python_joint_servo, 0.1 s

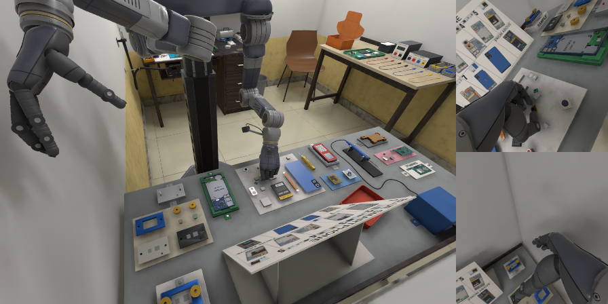R joints -20 102 62 78 -66 -90 13, 613 -332 471, 38 43 -82, 58 -80 -15, 96, tips 15 -12 123, 21 106 124, 4 106 125, -13 107 122, -28 104 102. L joints 1 2 -8 96 15 -62 -23, 462 109 5, 2 -2 -100, -89 45 -3, 7, tips 18 -31 106, 18 -63 108, 6 -43 74, -10 -40 66, -22 -39 60. Torso joints 631. Base. Camera 933 -218 654, -69 25 -68, 34 94 1
right.servo_j([-0.346, 1.787, 1.091, 1.356, -1.151, -1.565, 0.231])
right.gripper.move(0.096)
right.move_thumb(0.015, -0.012, 0.123)
right.move_index(0.021, 0.106, 0.124)
right.move_middle(0.004, 0.106, 0.125)
right.move_ring(-0.013, 0.107, 0.122)
right.move_little(-0.028, 0.104, 0.102)
left.servo_j([0.026, 0.027, -0.146, 1.676, 0.254, -1.074, -0.396])
left.gripper.move(0.007)
left.move_thumb(0.018, -0.031, 0.106)
left.move_index(0.018, -0.063, 0.108)
left.move_middle(0.006, -0.043, 0.074)
left.move_ring(-0.010, -0.040, 0.066)
left.move_little(-0.022, -0.039, 0.060)
torso.move(0.631)
base.move(0.000, 0.000, 0.000)

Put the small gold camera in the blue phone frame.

left.servo_j([0.024, 0.022, -0.147, 1.669, 0.249, -1.059, -0.390])
left.move_middle(0.007, -0.043, 0.074)
left.move_little(-0.021, -0.039, 0.060)
